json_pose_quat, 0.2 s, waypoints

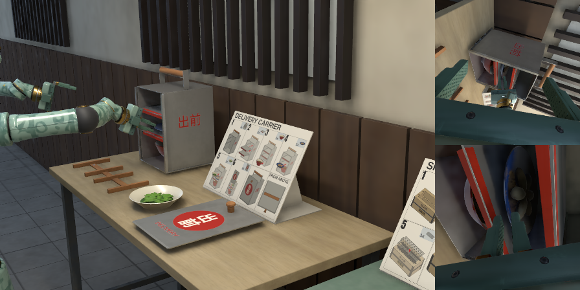R 759 -83 172, 89 2 -46, 46 -1 89, 13. L 540 234 257, 88 -37 -30, 28 -13 95, 110. Base. Camera -165 -2093 680, 50 82 -26, 85 -53 -3
{"right": {"position": [0.759, -0.083, 0.172], "rotation": [0.359, 0.603, 0.606, 0.373], "gripper": 0.013}, "left": {"position": [0.540, 0.234, 0.257], "rotation": [0.490, 0.674, 0.444, 0.329], "gripper": 0.110}, "base": [0.000, 0.000, 0.000]}

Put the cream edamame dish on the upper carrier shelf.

{"right": {"position": [0.723, -0.087, 0.180], "rotation": [0.361, 0.606, 0.604, 0.372]}, "left": {"position": [0.539, 0.234, 0.257]}}
